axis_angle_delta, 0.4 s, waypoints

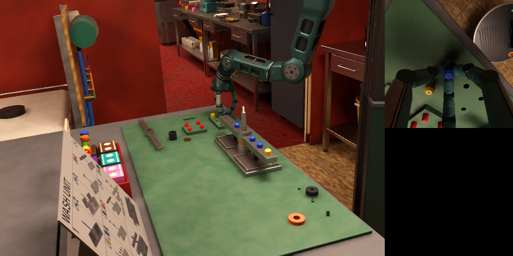R 454 -186 922, 0 0 -100, -68 73 0, 17, tips 0 -18 152, 15 9 153, -14 8 153. Base. Camera 184 1394 1487, 24 -90 -37, -97 -22 -9

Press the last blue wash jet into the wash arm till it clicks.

position: 0.0 0.0 0.0; gripper: 0.0; thumb: 0.0 1.4 -0.6; index: -1.7 -0.9 -0.9; middle: 1.8 -1.0 -1.1
base: 0.0 0.0 0.0
